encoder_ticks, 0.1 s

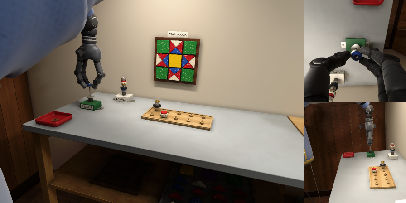R joints 120 -10 -105 89 -68 30 82, 623 330 115, -2 3 -100, -33 94 3, 21, tips 0 -22 177, 15 21 178, -15 22 178. Torso joints 463. Camera 105 -457 331, 74 60 -31, 64 -77 3
3413,1933,852,3064,1279,2393,2986,21,0,-22,177,15,21,178,-15,22,178,463

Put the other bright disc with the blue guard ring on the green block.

3397,1931,842,3069,1289,2373,2993,6,0,-18,175,15,17,177,-15,17,177,463
